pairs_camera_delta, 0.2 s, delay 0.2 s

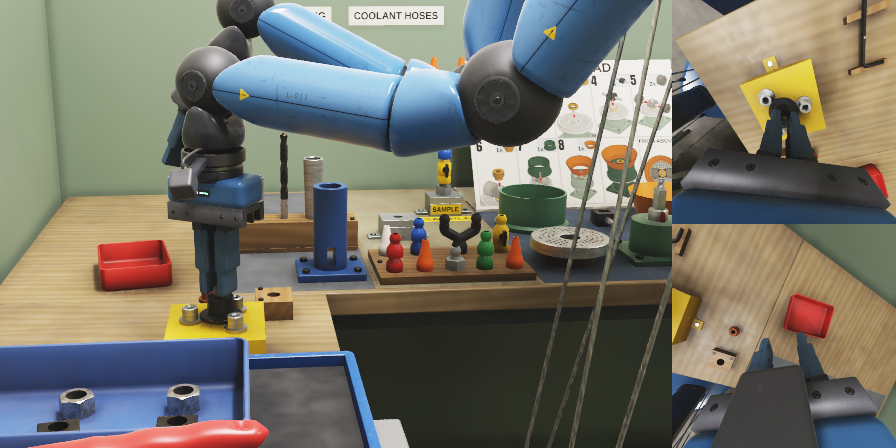R -206 -80 1239, -40 88 26, -63 -47 62, 37. L -132 65 1036, 0 97 26, -91 -11 40, 12. Base. Camera 438, 0 -96 -27

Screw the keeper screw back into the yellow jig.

R: position x=+0 y=+0 z=+1 | L: position x=+0 y=+0 z=+3 rotation rx=+0.0 ry=+53.1 rz=+14.6 grip=-11 | base forward=+0 left=+0 turn_left=+0.0
